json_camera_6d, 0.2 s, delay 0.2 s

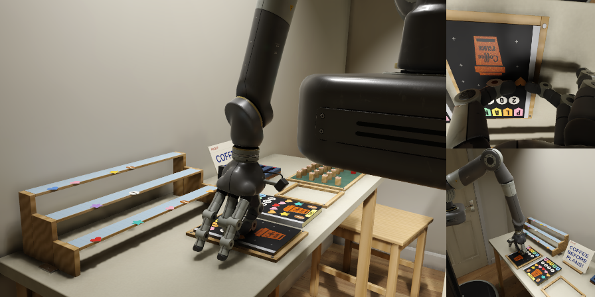R 36 197 920, -7 98 18, -56 11 -82, 16, tips 0 -21 158, 30 112 167, 0 18 160, -30 112 166. Base. Camera 399, 2 -98 -21
{"arm": {"position": [0.036, 0.197, 0.920], "rotation": [0.829, 0.155, -0.538, -0.556, 0.111, -0.824], "gripper": 0.016, "thumb": [0.000, -0.021, 0.158], "index": [0.030, 0.112, 0.167], "middle": [0.000, 0.018, 0.160], "ring": [-0.030, 0.112, 0.166]}, "base": [0.000, 0.000, 0.000]}

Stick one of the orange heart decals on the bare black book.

{"arm": {"position": [0.036, 0.197, 0.920], "rotation": [0.829, 0.154, -0.538, -0.555, 0.110, -0.824], "gripper": 0.018, "thumb": [0.000, -0.023, 0.158], "index": [0.030, 0.112, 0.167], "middle": [0.000, 0.020, 0.160], "ring": [-0.030, 0.111, 0.167]}, "base": [0.000, 0.000, 0.000]}
